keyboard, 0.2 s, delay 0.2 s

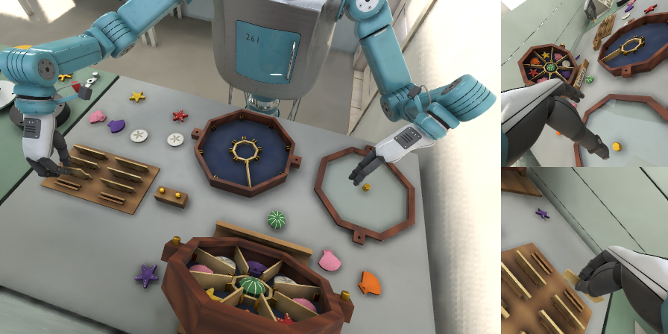R -404 531 322, 0 100 -1, -10 -1 -99, 0, tips 15 41 124, 21 55 125, 4 55 125. L 336 496 329, 0 100 0, 87 0 50, 96, tips 15 12 123, 21 -106 124, 4 -106 125. Base. Camera 629, 6 84 54, 100 -7 0

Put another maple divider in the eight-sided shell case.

R> d51 w9 k1 q7 l1
